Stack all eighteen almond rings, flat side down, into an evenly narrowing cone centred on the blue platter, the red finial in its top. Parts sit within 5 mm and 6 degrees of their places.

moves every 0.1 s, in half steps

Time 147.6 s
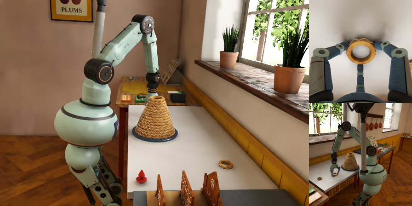C516 R505636657501600501542499591070t500460647i537522647m460523647e486494627

R496504500498500502500m511494499
Rt500506499i496496499m503498499
Rt500513497i488493497m506497498
R498504498t500517496i483490496m511494497
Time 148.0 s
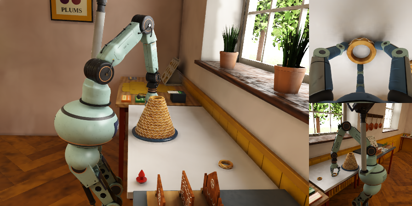C516 R505636657500600500543499591068t500461647i538523647m463521647e485494627

Ri483489496m514492497
Ri484488496
Rt500513497i485488496
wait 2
R498482498
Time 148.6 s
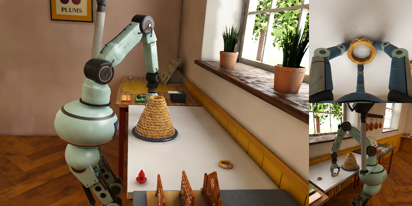C516 R505636657500600500542500591066t500462647i537523646m464521646e486494627

R498460496
R501436486
R503420472
R504414452
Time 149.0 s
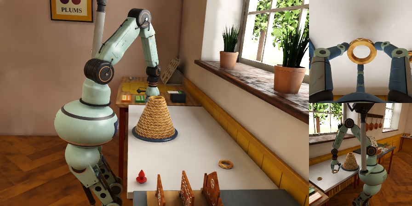C516 R505623653500600500542500591066t500462647i537523646m464521646e480485619

R506416436
R506420432
R506422430
R506422428
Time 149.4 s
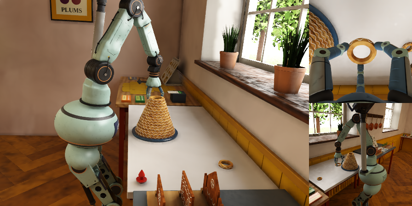C516 R506605639500600501542499591066t500462647i537523646m464521646e470472602

R506420428498498500500
R506420428
R506420428
R509426424
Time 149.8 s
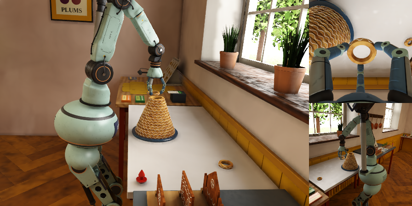C516 R507588623501600501542499591066t500462647i537523646m464521646e455465587

R510434417
R508450408i484487496m513493497
R509466400
R511482397
